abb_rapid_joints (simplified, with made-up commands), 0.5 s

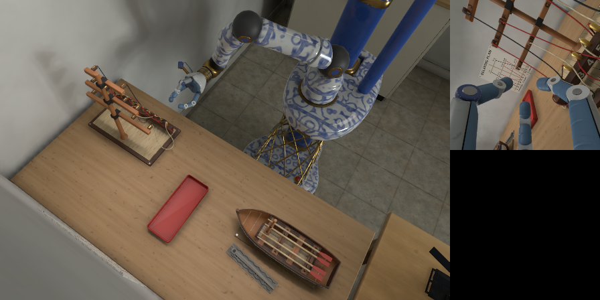R joints 57 64 -22 106 123 100 24, 416 -435 159, 99 -11 0, 1 7 -100, 39, tips 0 -28 147, 23 14 146, -23 14 147. Torso joints 591. Base. Camera 964 77 1152, -42 -21 -88, -54 84 6
MoveAbsJ [57.2,63.5,-21.5,106.2,123.0,100.3,24.3], v10, fine, tool0;
g_MoveTo 39.1;
Set_thumb [0.0,-28.3,146.9];
Set_index [23.5,13.7,146.5];
Set_middle [-23.4,13.6,146.8];
Set_torso [591.4];
Set_base [0.0,0.0,0.0];

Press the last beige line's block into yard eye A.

MoveAbsJ [62.3,65.8,-13.3,113.6,139.5,96.9,26.5], v150, fine, tool0;
g_MoveTo 59.4;
Set_thumb [0.0,-37.4,146.8];
Set_index [32.4,18.7,146.4];
Set_middle [-32.3,18.6,146.8];
Set_base [0.2,0.0,0.0];
